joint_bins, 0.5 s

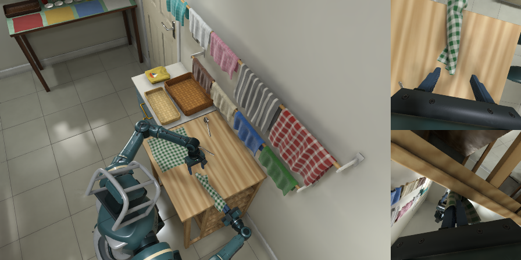R joints 39 21 -35 56 127 -82 40, 516 -60 24, -10 99 0, -72 -7 -69, 5. L joints 86 47 -84 101 96 -81 -37, 473 159 94, 1 -26 -97, -100 0 -1, 70. Torso joints 297. Base. Camera 72 -460 1510, 30 50 -81, 88 -48 3

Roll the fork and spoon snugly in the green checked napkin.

132 130 121 126 133 130 196 11 128 128 128 128 128 128 128 163 128 128 128 128
